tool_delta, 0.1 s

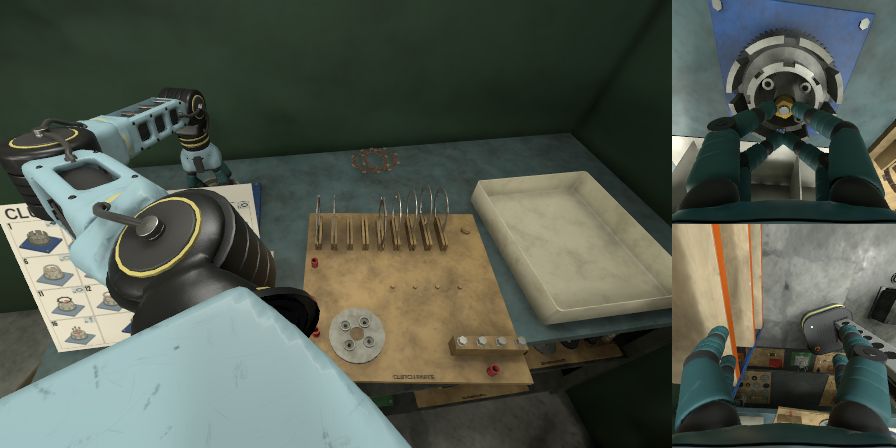R 448 370 -391, 0 100 0, -98 0 -21, 112, tips 19 -66 131, 19 66 131, -19 66 131, -19 -66 131. L -304 545 570, 0 100 -8, 98 1 22, 13, tips 19 15 130, 19 -15 131, -19 -6 128, -19 5 128. Base. Head 59 49. Camera 642, 0 76 65, 100 0 0

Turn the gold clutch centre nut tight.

R500500500500500500500t500500500i500500500m500500500r500500500 L504489499506501584487t500486494i500524489m500513493r500488493 B500500500 E499500
